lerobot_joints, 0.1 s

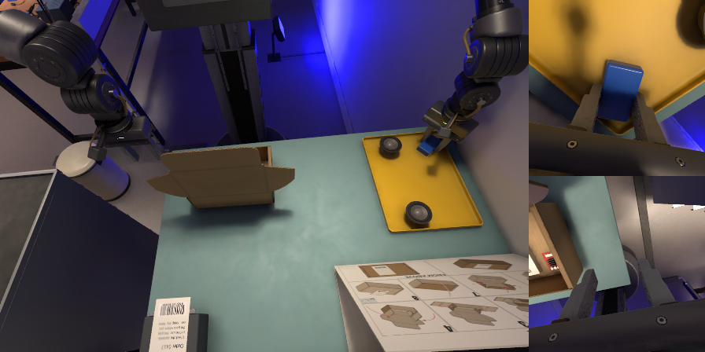R joints 106 22 -118 110 -64 7 -5, 489 -173 996, 0 0 -100, 1 -100 0, 50. L joints 90 70 -123 79 -58 6 -133, 430 620 867, 0 0 -100, -81 -59 0, 36. Torso joints 803. Base. Camera 871 170 1522, -49 -6 -87, 3 100 -9
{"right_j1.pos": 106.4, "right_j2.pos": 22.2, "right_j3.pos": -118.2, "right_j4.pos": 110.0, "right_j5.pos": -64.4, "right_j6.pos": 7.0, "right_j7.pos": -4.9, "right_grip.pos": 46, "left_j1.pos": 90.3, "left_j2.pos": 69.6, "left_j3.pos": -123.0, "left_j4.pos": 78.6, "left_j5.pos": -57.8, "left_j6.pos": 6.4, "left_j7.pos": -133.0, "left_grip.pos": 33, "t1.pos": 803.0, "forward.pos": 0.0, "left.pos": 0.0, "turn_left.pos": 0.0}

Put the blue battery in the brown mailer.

{"right_j1.pos": 106.5, "right_j2.pos": 22.3, "right_j3.pos": -118.2, "right_j4.pos": 110.2, "right_j5.pos": -64.4, "right_j6.pos": 6.9, "right_j7.pos": -4.8, "right_grip.pos": 46, "left_j1.pos": 94.0, "left_j2.pos": 71.2, "left_j3.pos": -122.1, "left_j4.pos": 80.9, "left_j5.pos": -62.0, "left_j6.pos": 5.7, "left_j7.pos": -132.7, "left_grip.pos": 24, "t1.pos": 803.1, "forward.pos": 0.1, "left.pos": 0.0, "turn_left.pos": 0.0}
